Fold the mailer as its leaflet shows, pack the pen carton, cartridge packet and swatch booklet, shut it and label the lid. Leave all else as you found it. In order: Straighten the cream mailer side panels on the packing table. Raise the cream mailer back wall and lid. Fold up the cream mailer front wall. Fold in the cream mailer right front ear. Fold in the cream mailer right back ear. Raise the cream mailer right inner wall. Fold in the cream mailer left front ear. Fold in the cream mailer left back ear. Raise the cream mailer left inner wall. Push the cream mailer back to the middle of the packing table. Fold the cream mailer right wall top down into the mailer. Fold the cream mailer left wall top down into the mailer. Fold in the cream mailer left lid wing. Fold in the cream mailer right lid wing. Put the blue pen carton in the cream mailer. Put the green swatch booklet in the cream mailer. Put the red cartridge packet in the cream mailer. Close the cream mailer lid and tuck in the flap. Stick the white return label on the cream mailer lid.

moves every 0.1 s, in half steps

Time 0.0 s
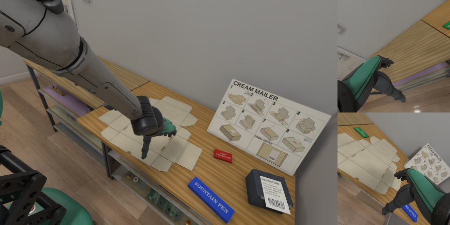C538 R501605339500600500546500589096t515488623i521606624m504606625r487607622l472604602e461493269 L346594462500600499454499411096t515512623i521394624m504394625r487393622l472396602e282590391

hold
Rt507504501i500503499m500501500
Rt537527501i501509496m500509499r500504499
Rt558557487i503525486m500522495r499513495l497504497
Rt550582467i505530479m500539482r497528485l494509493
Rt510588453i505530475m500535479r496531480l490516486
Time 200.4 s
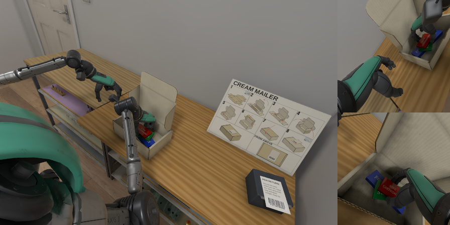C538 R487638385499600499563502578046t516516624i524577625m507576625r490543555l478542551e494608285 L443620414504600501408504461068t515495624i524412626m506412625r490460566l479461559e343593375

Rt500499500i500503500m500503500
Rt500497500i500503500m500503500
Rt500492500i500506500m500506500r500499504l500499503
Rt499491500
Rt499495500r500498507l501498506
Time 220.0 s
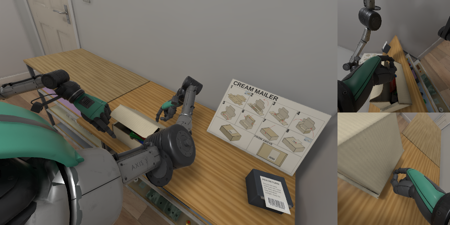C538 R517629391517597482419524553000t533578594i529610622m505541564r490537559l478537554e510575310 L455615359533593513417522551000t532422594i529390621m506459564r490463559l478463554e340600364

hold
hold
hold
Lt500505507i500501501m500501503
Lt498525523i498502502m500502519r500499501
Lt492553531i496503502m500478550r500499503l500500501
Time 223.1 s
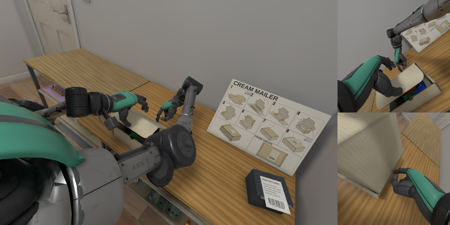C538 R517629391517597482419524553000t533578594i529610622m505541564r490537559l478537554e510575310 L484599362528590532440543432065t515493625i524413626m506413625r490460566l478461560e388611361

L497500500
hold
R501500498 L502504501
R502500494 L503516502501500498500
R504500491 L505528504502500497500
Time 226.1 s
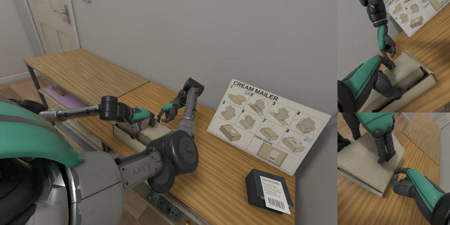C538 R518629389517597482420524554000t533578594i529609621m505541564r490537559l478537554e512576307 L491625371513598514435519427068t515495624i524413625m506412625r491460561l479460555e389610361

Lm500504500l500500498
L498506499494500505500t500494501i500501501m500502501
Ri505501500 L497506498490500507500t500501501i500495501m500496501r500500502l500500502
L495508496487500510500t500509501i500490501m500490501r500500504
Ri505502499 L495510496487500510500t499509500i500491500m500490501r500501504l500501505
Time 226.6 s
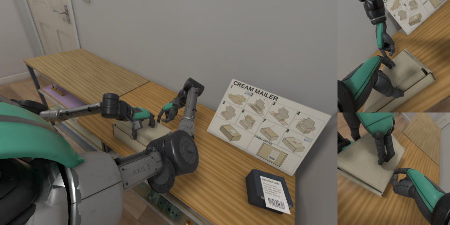C538 R518629389517597482419524554000t533578594i531610622m505541564r490537559l478537554e512576307 L490626370509599508434511426082t516502625i524405626m506405625r491460562l479461556e390610361

L494510491491500508500t499507499i500491499m500491500r500500502
Ri502502499 L489512482495502506500i500494499m500494500r500500502l500500502
Ri502501500 L487514478498502506500t500501500i500495499l500500501
L489516482r500500502
L491518486m500503500
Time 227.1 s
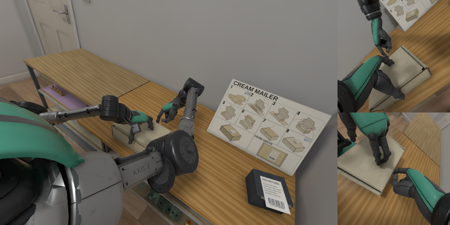C538 R518629388517597482419524553000t533578594i532611621m505541564r490537559l478537554e511576307 L488629367505600506434508426096t515507625i524396625m506393624r491461565l478461559e389611359

Ri500500499 L493522490i500501500m501506501r499499501
L495520494i500503500m501508501
Ri499500499 Lm501509501
Ri499501500 Li500503501m500511502
Ri498500500 Lm500512502
Ri497500501 Lm500513502
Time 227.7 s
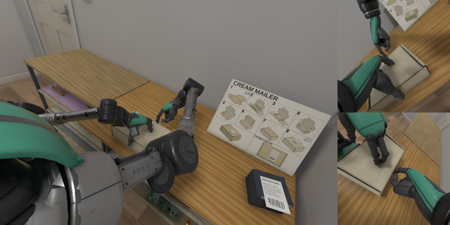C538 R518629388517597482419524553000t533578594i531611621m505541564r490537559l478537554e511576307 L487630366506600507434509426095t515507625i524399625m506393624r490460566l478461559e388612359

R502484497503506502500i498499501 L493494500495510504500m500514502e492494517
R505460494510516507500 L485466506497526500500i500502500m500516502
R519452475516524509500e541514436 L467456527500534497500i500501500
R542460449517528511500 L443466552501536498500m500497500
R559474429516526512500 L426478567502536497500i500499500m500493500
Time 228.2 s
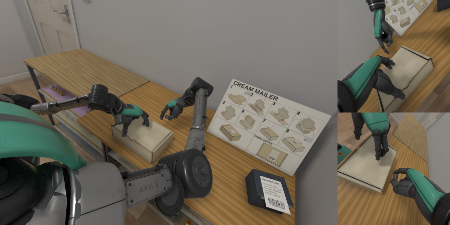C538 R521622385510599489426515565000t533578594i529610622m505541564r490537559l478537554e519580294 L482624371508600505421510439087t515506625i524401626m506409626r490460566l478461559e377608367

R568486421514524511500 L421482571501534496500m500492500
R565494414514528511500 L421484573501534496500
R559498406519532512500 L423486572501534496500
R545502401523536510500 L423486572504532495500
R528506401524542508500 L423486572504532495500
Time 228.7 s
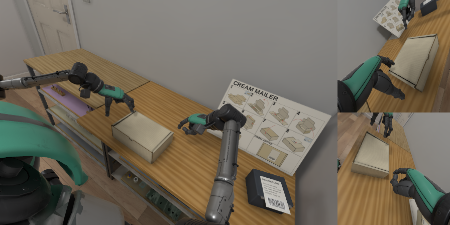C538 R539619360499600507449494586000t533578594i529610622m505541564r490537559l478537554e525586261 L459620393514599504406515471091t515506625i524400626m506400626r490460566l478461559e346593377

R515506408522542507500 L443488552500524497500
R509506416522540507500e479468359 L475494523498510499500
R508508423521538506500e478448373
R507510435519534505500e472452395
R504508442518530506500e456484419 L501500498500500500500
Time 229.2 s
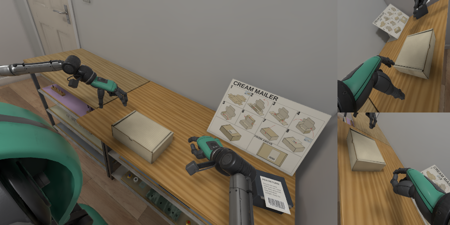C538 R542620338501596527485473595000t533578594i529610622m505541564r490537559l478537554e519577225 L452618400516599503403517481091t515506625i524400626m506400626r490460566l478461559e338584379

R502508441520532507500e430524430
R505510431522538507500e399548431
R507510432519538505500
R506506459509522502500
R502504487502506501500 L500500500
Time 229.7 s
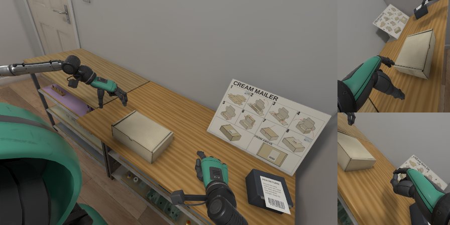C538 R543621324507590542513457589000t533578594i529610622m505541564r490537559l478537554e498584210 L452618399517599503403517481091t515506625i524400626m506400626r490460566l478461559e338584379

hold
hold
hold
hold
R498500499 L498498499
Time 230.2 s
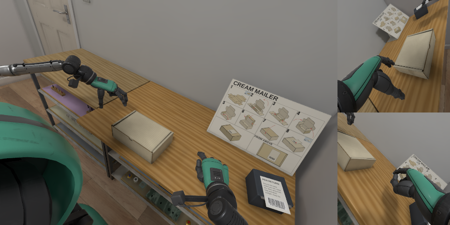C538 R544621323506591542513458590000t533578594i529610622m505541564r490537559l478537554e498584209 L452618400516599503403517481091t515506625i524400626m506400626r490460566l478461559e338584379

L498498499
hold
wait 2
Rt500496505i499499500m500499502
Rt498477521i498498501m500499519r500501501l500501500
Rt492448531i496497502m500519548l501501501
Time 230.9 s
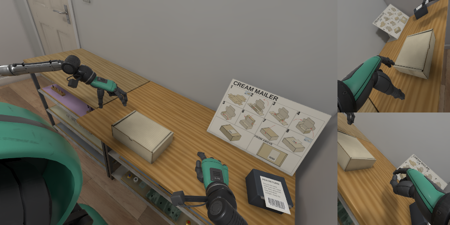C538 R543622323506591542513458590000t533572601i528609622m505539569r490537559l478537554e498584209 L452618400516599503403517481091t515506625i524400626m506400626r490460566l478461559e338584379

Rt486425524i496495503m500549556r500501504l501501503
Rt487441511i497497502m501560540r500501504
Rt489458498m501544514r500502506l500501504
Rt494479496i499500500m501525501
Rm500512499
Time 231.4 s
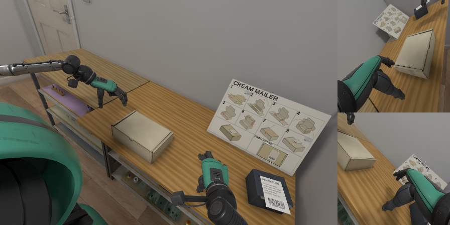C538 R544622323506591542513458590091t517495625i524606624m506597626r490539564l478538558e498584209 L452618400516599503403517481091t515506625i524400626m506400626r490460566l478461559e338584379

hold
Lt507496501i500496499m500499499
Lt536474499i501489496m500490499r500501508l501500502
Lt556446485i502470484m499478497r498488538l500499517
Lt550423465i503463475m499456483r494444553l491473542
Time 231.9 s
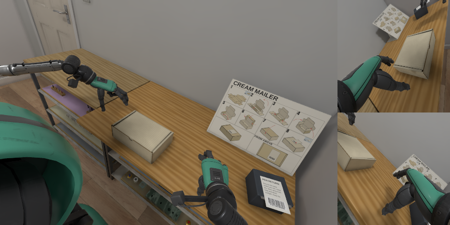C538 R543622323506591542513458590096t515488623i523604625m506607625r490540566l478539559e498584209 L452618400516599503403517481085t538493626i524393623m506394625r490461571l479462561e338584379

Lt512418453i502472479m498459479r493401525l482431534
Lt485439461m499473482r495409494l479423510
Lt482469480i500494494m499492492r499458485l488447488
Li500499498m500501501r500490493l498483489
Lt497503505i501507507m500529518r501512508l500495495
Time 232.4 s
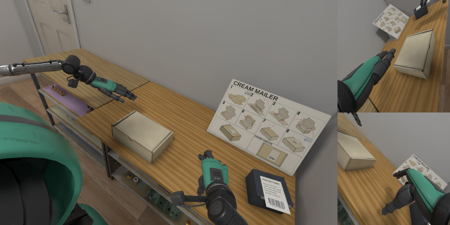C538 R544622323506591542513458590096t515488623i523604625m506607625r490540566l478539559e498584209 L452618400516599503403517481030t560399575i527358598m504350605r483363605l460384591e338584379

Lt492512514i502518516m500585513r503554516l503522511
Lt483518518i502523518m501605471r506594488l512565505
Lt476519513i501523515m501576444r506583448l518578473
Lt482512506r504544443l513554455
Li500509504l507515461
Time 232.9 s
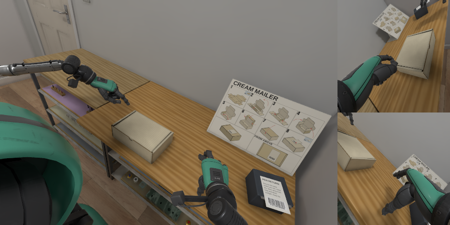C538 R544622323506591542513458590096t515488623i523604625m506607625r490540566l478539559e498584209 L452618400516599503403517481000t535419594i529386620m505461573r490463571l476463572e338584379

Lm500500493l503500486
Rt500504501i500499500m500499500 Lt500502501m500499495r500499494l501499495
R522498487507504498500t500511502i500494501m500494500 Lt500501500l501500497
R558494466516510495500t500515501i500489500m500488500
R582496452520514493500t500513500m500488500 Lt499500499
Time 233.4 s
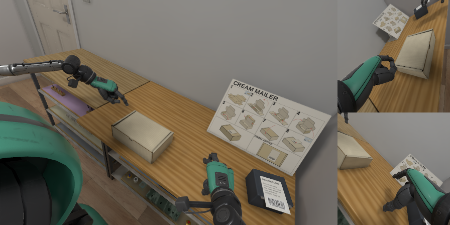C538 R549621320509588547516452587086t515498625i523596627m506600625r490540566l478539559e495587209 L452618400516599503403517481000t534422595i529390621m505460564r490463559l478463555e338584379

R589498449522516491500t500510500i501496498m500488500
R589500449523516493500t500511500i501494499m500488500
R588502451523514493500t500514500i500489500m500488500
R588502451522514491500t500513500i500487500m500488500
R588502451522516491500t500510500i500488500m500488500e507530543
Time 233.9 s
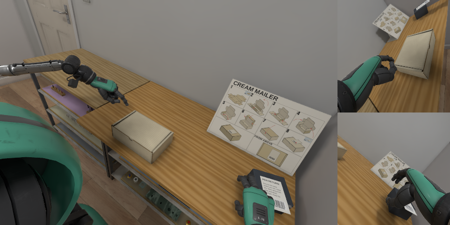C538 R574621307523575562523434571050t515517625i524582625m506581625r490540566l478539559e488601219 L452618400517599503403517481000t533422594i529390621m505460564r490463558l478463555e338584379

R586502450520516493500t500508500i500488500m500488500
R585500451520516493500t500500499i500499500m500499500
R580494455522516491500t500506499i499497500m500497499r500500498l501500498
R576486457522516491500t500502500i500496500m500497500r500500501l501500500
R553488470516512495500t500502500i500496500m500496500r500501500
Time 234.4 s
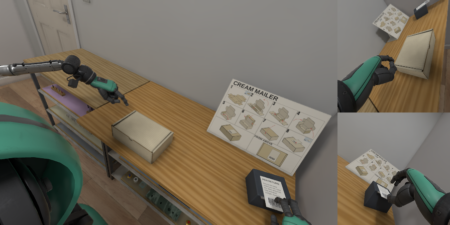C538 R597619295537558572526419552032t515525624i523572625m506571625r490540565l479539559e494605232 L452618400516599503403517481000t533422594i529390621m505460564r490463558l478463555e338584379

R522494487m500499500r500500501l500500501
Rt500501500i500499500m500499500
R500498500t500500501
hold
R502510504t500499500
